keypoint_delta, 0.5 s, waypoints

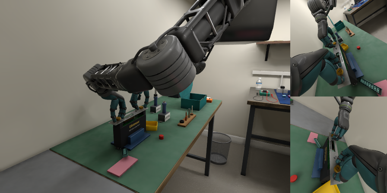R -25 278 889, 1 100 -1, -88 0 -48, 33, tips 15 23 124, 24 71 125, 6 71 125, -10 40 66. L -125 279 730, 0 100 -1, -41 -1 -91, 33, tips 14 -22 125, 24 -71 125, 6 -71 125, -10 -41 66. Base. Camera 432, 0 24 97, 100 1 0

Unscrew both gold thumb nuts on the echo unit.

R500500500492499451509500549t500504500i500495500m501496500r500500499 L500500501481500546522499453t501494500i500505500m500505500r500501499
